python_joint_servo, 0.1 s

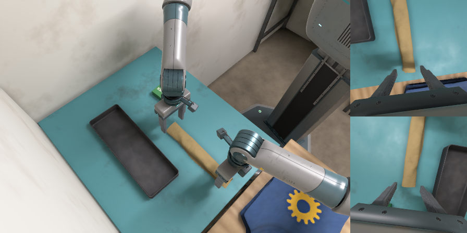R joints 91 21 -117 80 95 -63 -44, 678 -122 55, 1 1 -100, 98 22 1, 80. L joints 71 32 -86 95 73 -85 -14, 617 157 54, 1 0 -100, -98 -21 -1, 80. Torso joints 797. Base. Camera 908 284 899, -26 -44 -86, -87 50 1
right.servo_j([1.583, 0.363, -2.039, 1.400, 1.656, -1.103, -0.776])
right.gripper.move(0.080)
left.servo_j([1.246, 0.566, -1.506, 1.666, 1.276, -1.480, -0.253])
left.gripper.move(0.080)
torso.move(0.797)
base.move(0.000, 0.000, 0.000)

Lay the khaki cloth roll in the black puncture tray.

right.servo_j([1.579, 0.359, -2.038, 1.388, 1.663, -1.113, -0.785])
right.gripper.move(0.077)
left.servo_j([1.246, 0.562, -1.507, 1.660, 1.281, -1.485, -0.248])
left.gripper.move(0.077)
